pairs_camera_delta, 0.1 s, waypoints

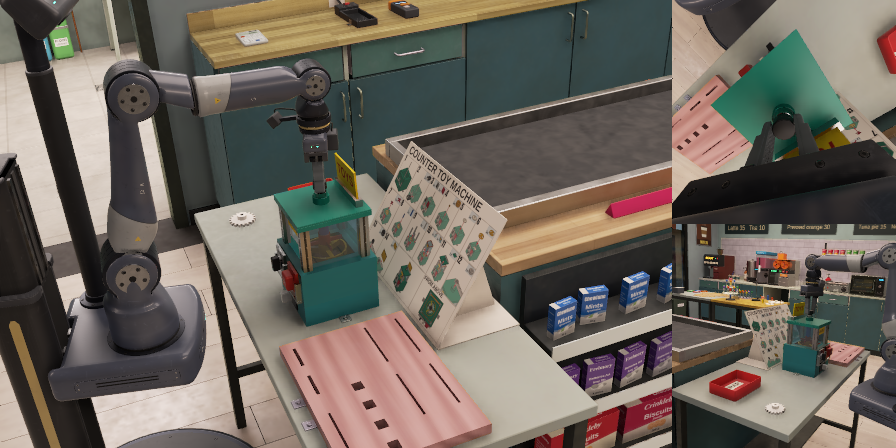R -34 -86 1638, 7 87 50, -1 -50 87, 28. Base. Camera 1805, -7 -87 -50

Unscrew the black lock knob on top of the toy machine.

position x=+1 y=+0 z=+1 rotation rx=-0.4 ry=-4.4 rz=-2.5 grip=-11 | base forward=+0 left=+0 turn_left=+0.1
